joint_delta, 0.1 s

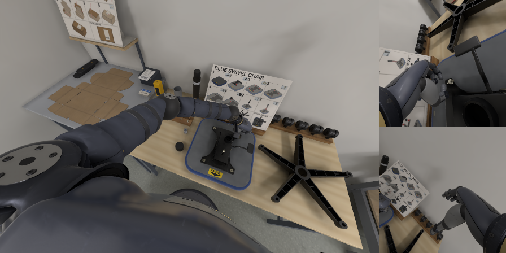R joints 62 86 -33 110 94 -61 5, 510 -386 534, 33 12 -94, 88 32 35, 94, tips 15 -8 124, 21 101 125, 4 101 125, -13 102 122, -27 99 105. L joints 66 1 -101 54 82 -30 -18, 576 -119 73, 10 4 -99, -33 94 0, 4, tips 17 -33 106, 18 -61 108, 6 -43 74, -10 -40 66, -21 -39 60. Torso joints 730. Base. Head 21 57. Camera 116 25 728, 51 20 -84, 36 -93 0

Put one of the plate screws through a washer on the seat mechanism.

R500500500500500500500501t500500500i500500500m500500500l500502499 L497498501496501502496501t501500500i500500500m500500500r500500500l500500500 B500500500 E499500
